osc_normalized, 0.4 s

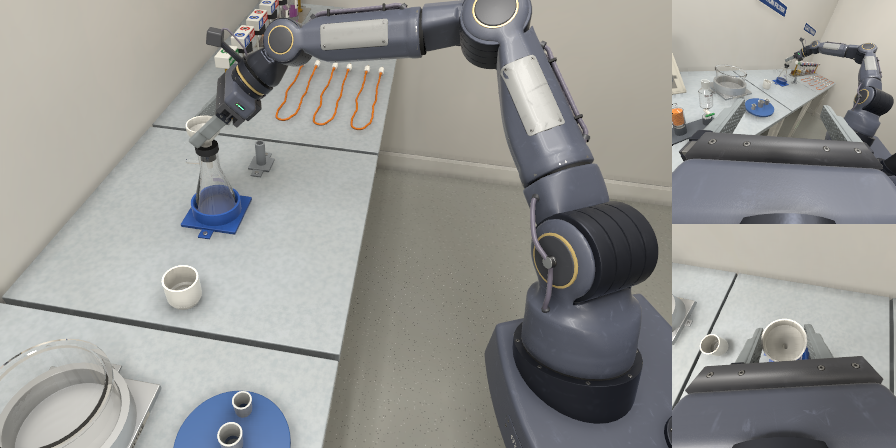R 520 -656 198, 73 -8 -67, -11 -99 0, 57. L 423 181 261, 15 -99 -7, -96 -16 24, 110. Camera 494 124 664, -21 -71 -67, -97 26 4

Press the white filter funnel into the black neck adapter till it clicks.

[-0.002, -0.003, -0.023, 0.000, 0.000, 0.000, -0.57, 0.000, 0.000, 0.000, 0.000, 0.000, 0.000, -1.00]
